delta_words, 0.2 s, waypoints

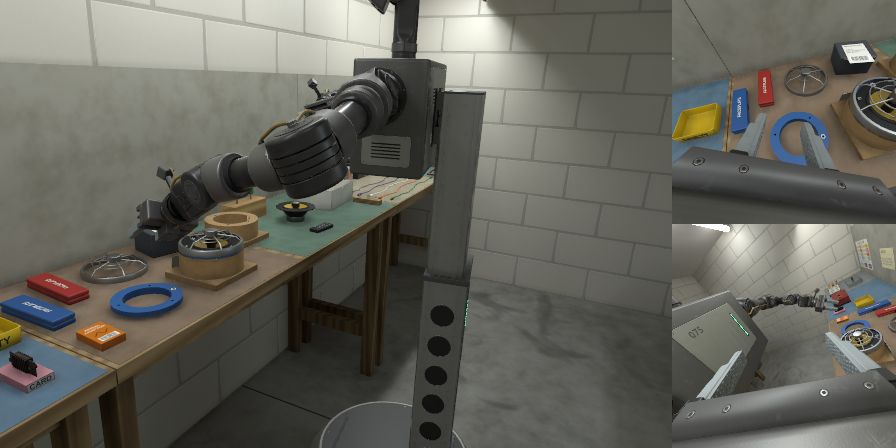R -53 103 1551, -14 7 -99, -94 32 16, 110. L -400 338 1007, -68 55 48, 70 30 65, 48. Base. Camera 531, 1 29 96, 100 -3 0

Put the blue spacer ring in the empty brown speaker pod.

R right 0 L left 7 down 19 near 2 tipnear 1 ccw 8 tipright 5 B500500500
